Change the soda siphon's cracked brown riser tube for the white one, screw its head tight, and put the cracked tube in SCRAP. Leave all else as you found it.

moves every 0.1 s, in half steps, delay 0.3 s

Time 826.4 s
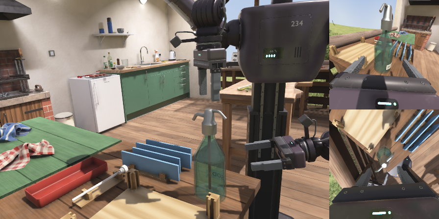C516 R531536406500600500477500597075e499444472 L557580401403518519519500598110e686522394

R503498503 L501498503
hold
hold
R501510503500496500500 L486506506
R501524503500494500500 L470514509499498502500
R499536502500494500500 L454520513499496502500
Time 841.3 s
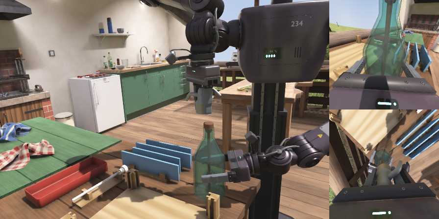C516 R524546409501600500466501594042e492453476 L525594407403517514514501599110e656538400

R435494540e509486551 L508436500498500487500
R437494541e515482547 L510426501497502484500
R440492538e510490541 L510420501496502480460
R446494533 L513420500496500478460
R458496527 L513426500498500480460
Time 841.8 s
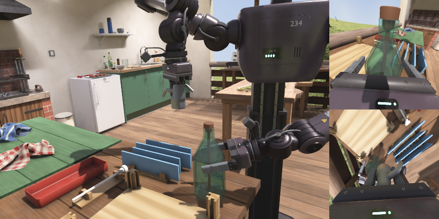C516 R506545420501600500466501594042e491453492 L525581407405526514514500599110e660525392

R473496519e508492509 L513434500498500480500
R486496512e510486501 L510444501497500482500
R496496505 L506458500498500487460
L501474503499502491500
L497486503
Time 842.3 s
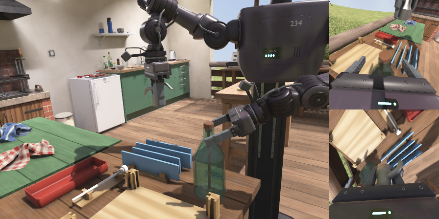C516 R493544426500600500466500594042e493452499 L528561407412545513515500599093e662506386

hold
R503498503500498500500 L499498502
hold
hold
hold
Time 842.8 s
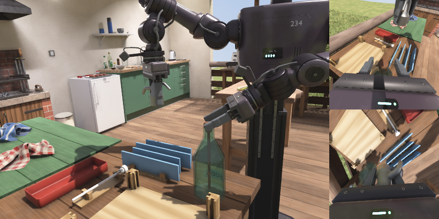C516 R493544427500600500466500594042e493452499 L528556407414550513515500599060e660502385

L502498501500500500460
L502498501500500500460
L504498501500500500460
hold
L503498503500500500460
L501498503500500500471
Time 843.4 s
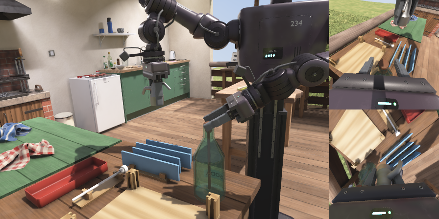C516 R493544427500600500465500594042e493452499 L527556407414550513515500599060e660502385

hold
hold
L504492501
L504476501
L503456503499502502500
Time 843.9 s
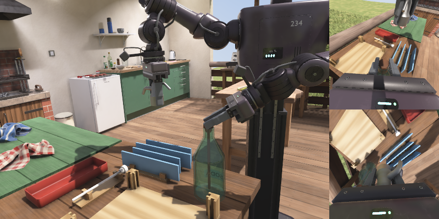C516 R493544427500600500465500594042e493452499 L528556407414550513515500599027e660502385

L503436503500504500500
L501418503500508500500
L501408503500510500500
L503402503500512500500
L504400501500512500500
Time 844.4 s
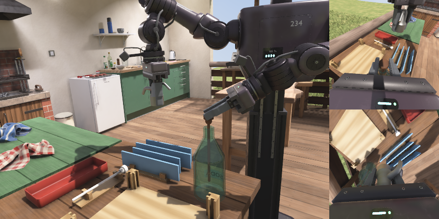C516 R493544427500600500465500594042e493452499 L528545407415550515517500598027e661495385

L504400501500512500500
L503400503500512500500e498446508
L503402503500510500500
L503410503500510500500
L503422503499510502500
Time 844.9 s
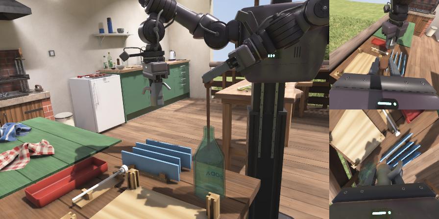C516 R493544427500600500465500594042e493452499 L528518407417550525528500596027e662480386

L503444503499506502500
L501466503500504500500
L501484503
hold
hold
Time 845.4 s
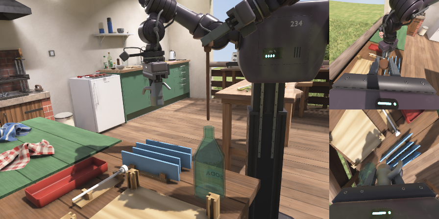C516 R493544427500600500465500594042e493452499 L528497407419550531536500593027e661472388

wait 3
L506498502
hold
hold
L504500501
hold
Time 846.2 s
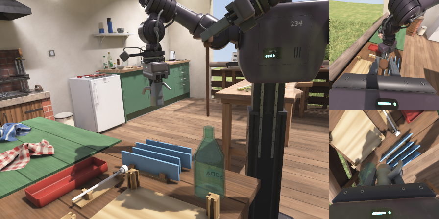C516 R493544427500600500465500594042e493452499 L528496407419550532536500593027e661472388

hold
B500498496
B501494489
B502489480
B503484470
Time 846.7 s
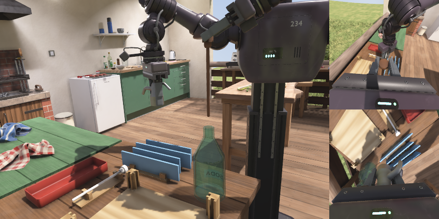C516 R493544427500600500466500594042e493452500 L528496407419550532537500593027e660472388

B504479461
B504474453
B504470446
B505467440
B505464435
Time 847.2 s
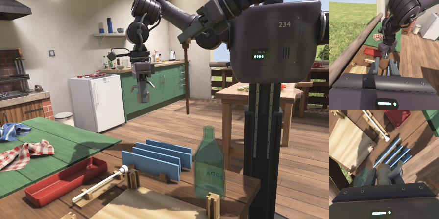C516 R476544443500600500478500597042e485452516 L508496419424550542548500588027e637472384

B505462430
B505460426
B505458422
B505457421
B506457421
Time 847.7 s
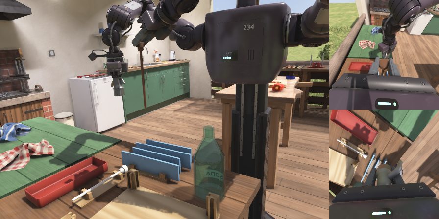C516 R448544484500600500504500600042e476452551 L473497452437550560569500572027e588472384

B506457422
B505458423
B505460426
B505462430
B505464434
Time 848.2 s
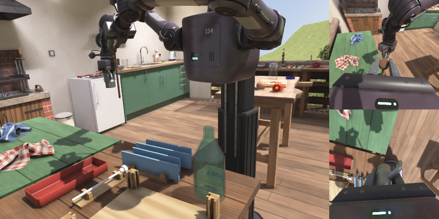C516 R430544539500600500534500594042e477452594 L444497501459550576588500548027e534472401

B505467440
B504471447
B504476455
B503480463
B503484471
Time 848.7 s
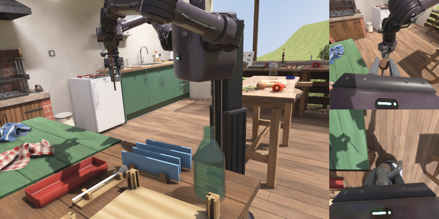C516 R428544585500600499556500583042e488452627 L433497546478550584597500525027e496472426

B502489480
B501495489
hold
hold
hold
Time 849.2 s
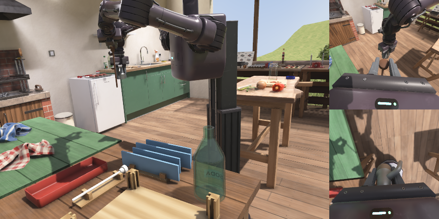C516 R431544604500600499564500577042e494452640 L432497564487550586599500515027e482472438

hold
hold
hold
hold
hold
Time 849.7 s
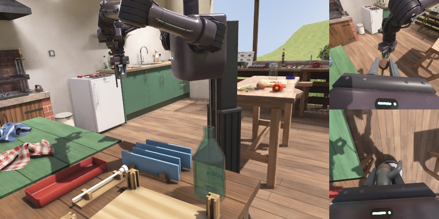C516 R431544603500600500564500577042e494452640 L432496563487550586599500515027e482472439

L503516478491504503500
L502538459481508509500
L500552441474510511500
L498564428467512513500
L497570417462512513500
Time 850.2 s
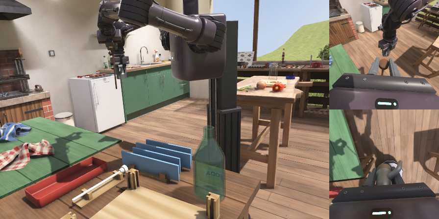C516 R431544603500600500564500577042e494452640 L432501559488555582599504512027e483470438

L496572413460512513500
L495570410462512513500
L495570408462512513500
L496570406463512511500
L494568406463512509500
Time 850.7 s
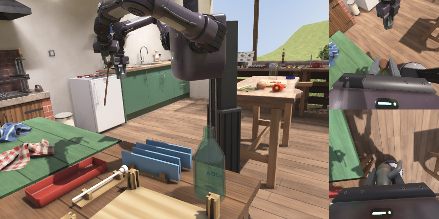C516 R431544603500600500564500577042e494452640 L430520537488579560598517497027e488462435

L493566408463514509500
L493566408462514509500
L494566406463512509500
L494566406463512509500e498486518
L494566406464514508500
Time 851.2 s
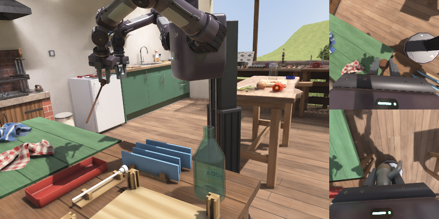C516 R431544603500600500564500577042e494452640 L428540511486594531595522477027e491456437

L493562408464514508500
L492564407464512508500
L493566408465512506500
L493566410467512506500
L494566414467514506500e474532515
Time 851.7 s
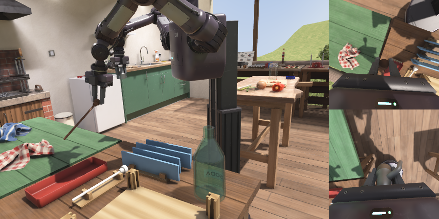C516 R431544603500600500564500577042e494452640 L425559485480598499589517458027e489455441

L494572418469512505500e469550505
L494574425472510504500e469568492
L497570436476510503500e475574486
L499560451480508502500e482572484
L500540466487506502500e488552490
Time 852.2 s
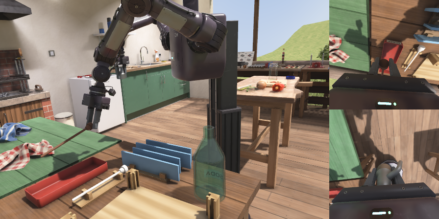C516 R431544603500600500564500577042e494452640 L423578462475593472583505444027e482466443

L502524480493502502500e493532496
L503512490497500503500e496518499
L501504496497500501500e497510503
hold
hold
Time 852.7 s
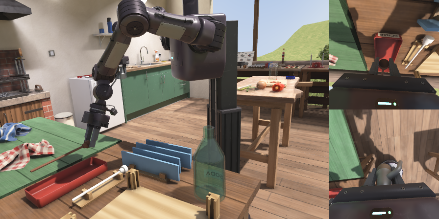C516 R431544603500600500564500577042e494452640 L422589453472589463580500440027e480477440

hold
L507516492
L509536486
L509552484
R503498499 L508562488
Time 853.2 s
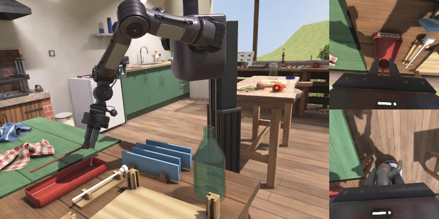C516 R431544603500600500564500577042e494452640 L422591453473589463580499440027e480479440

L506560494
L505552497
L502540501
L502530501
L503518499
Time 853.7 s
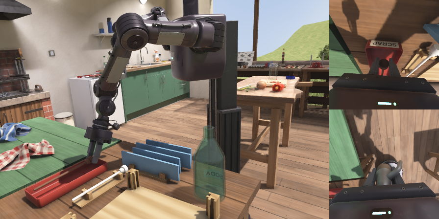C516 R431544603500600500564500577042e494452640 L423607450473589463580499440027e478489441

L503510499500500500518
L503504499
hold
hold
hold
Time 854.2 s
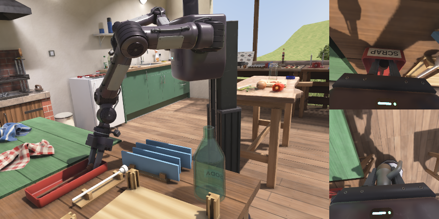C516 R431544603500600500564500577042e494452640 L423612450473589462580499440029e477493442

hold
hold
hold
hold
L503478499
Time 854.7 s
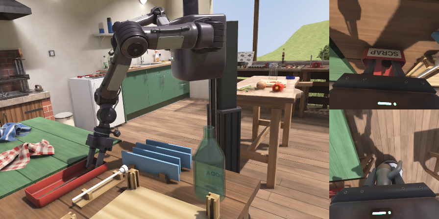C516 R431544603500600500564500577042e494452640 L423612450473589462580499440045e477493442

L504456499
L509440499502500501500
L516432495503500499507
L530428493503500497500
L545432491506500495500
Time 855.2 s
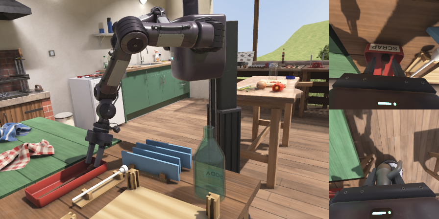C516 R431544603500600500564500577042e494452640 L424604451472589463580500440045e478487440

L561444486508498494500
L574460484511498493500
L584478480514500490500e561494427
L584494478514502490500e563508427
L574506479511502491500e553514445
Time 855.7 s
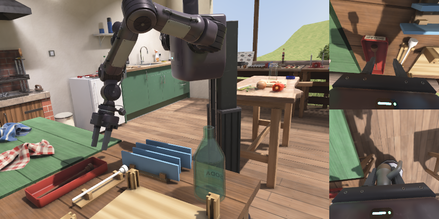C516 R431544603500600500564500577042e494452640 L437587448476592469580500440052e489473427

L560512483509502492500e546526454
L541512490506502494500e534524467
L525508493
L514504496503500499500
L508502496
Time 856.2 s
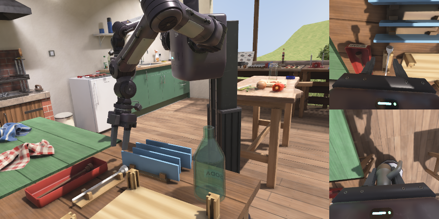C516 R431544603500600500564500577042e494452640 L455589443483596479579500439052e504477412

L505500497
hold
hold
hold
hold
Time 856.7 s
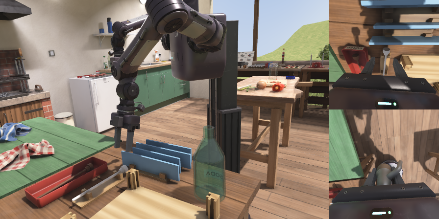C516 R431544603500600500564500577042e494452640 L457589443484597480579500439052e506478411

hold
L500500500
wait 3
L503514497
L504532493
L505548491500498500500
L503556490
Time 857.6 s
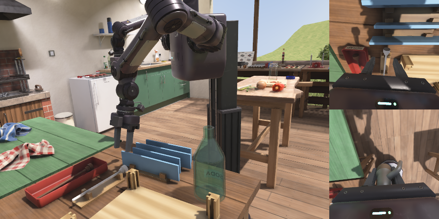C516 R431544603500600500564500577042e494452640 L457590443484597480579500439052e505479411

L503556490
L505552491
L504542495500498500500
L503530497
L503518499
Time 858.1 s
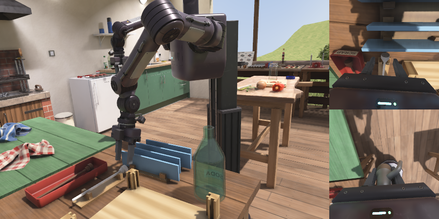C516 R431544603500600500564500577042e494452640 L457604441485597479580500439052e502487412

L503510499
hold
hold
hold
L502498501499500502461
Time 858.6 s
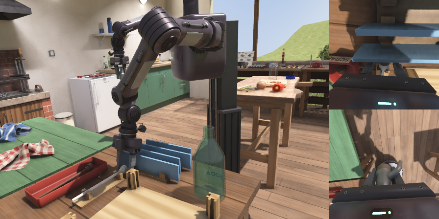C516 R431544603500600500564500577042e494452640 L457611440485597479580499440052e500490413

hold
L503500499
hold
hold
hold
hold
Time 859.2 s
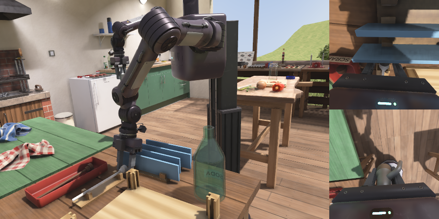C516 R431544603500600500564500577042e494452640 L457611440484596479580500440035e500490413

hold
L503488499
L502470501
L500450506503498499500
L500436515504498499500
L495426528508496500500
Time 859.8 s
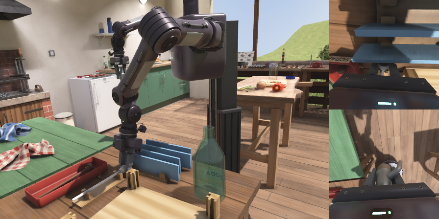C516 R431544603500600500564500577042e494452640 L457609440484597479580500440027e501488412

L493422544513492498500
L490424558520488498500
L488428572523488499500e502470507
L485430579526488498500
L486432584528488496500
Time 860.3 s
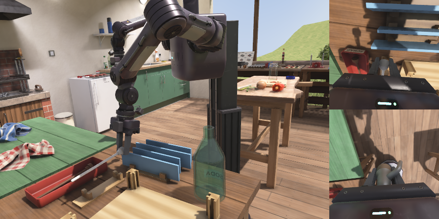C516 R431544603500600500564500577042e494452640 L456590448486598487583504444027e505479410

L487436588530488497500
L484436589530488497500
L484436589533488496500
L485436588533488496500
L487436588533488496500
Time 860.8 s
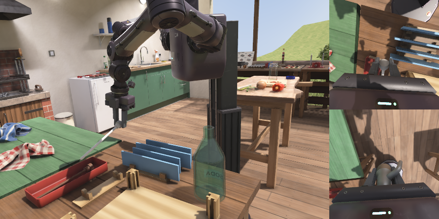C516 R431544603500600500564500577042e494452640 L450569474489598514590516459027e505474412

L486436590533488496500e489496507
L487434588533488496500e486500510
L485432588533488494500
L485434588533488494500
L486432586533488494500
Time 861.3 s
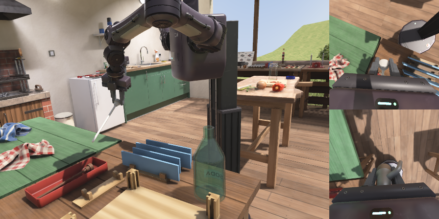C516 R431544603500600500564500577042e494452640 L446553497490591540594522474027e502474414

L486430586535490494500
L486430586536490492500
L486428584534490492500
L486428584534490492500
L486426584536488492500
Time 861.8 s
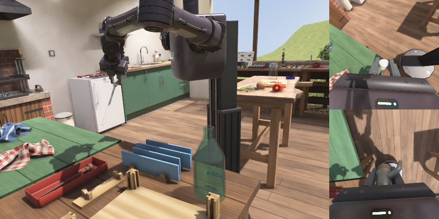C516 R431544603500600500564500577042e494452640 L441534522489575566597521492027e496479418

L486426584536488492500e473520527
L487426582535490490500e469520532
L487428582535492490500
L489434576532492491500
L491442568528494492500
